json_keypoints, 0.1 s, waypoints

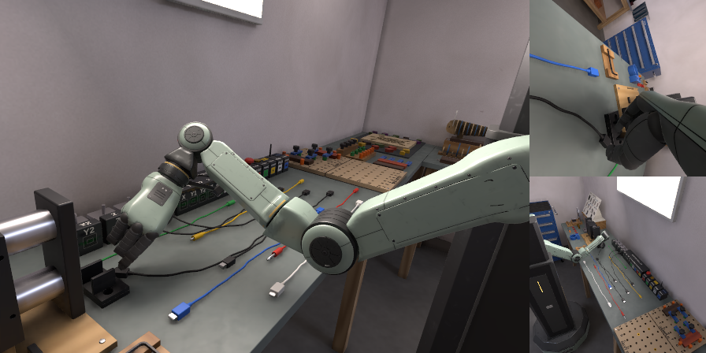R 327 -635 49, 28 -42 -86, 83 56 0, 16, tips 20 32 148, 20 81 150, 8 53 90, -14 49 80. Base. Camera 631 -128 425, -78 -53 -33, -58 81 9
{"arm": {"points": [292.8, -585.1, 153.0, 311.8, -645.0, 49.2, 341.5, -625.0, 49.3], "thumb": [19.7, 31.9, 148.4], "index": [20.5, 81.0, 149.8], "middle": [7.9, 52.5, 89.8], "ring": [-13.6, 48.6, 79.8]}, "base": [0.0, 0.0, 0.000]}

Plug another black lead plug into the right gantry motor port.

{"arm": {"points": [298.4, -593.3, 134.1, 320.1, -652.0, 30.1, 348.8, -630.5, 30.2], "thumb": [20.2, 32.6, 148.5], "index": [20.1, 79.8, 149.6], "middle": [7.8, 52.0, 89.4], "ring": [-13.7, 49.1, 79.0]}, "base": [0.1, 0.0, -0.001]}
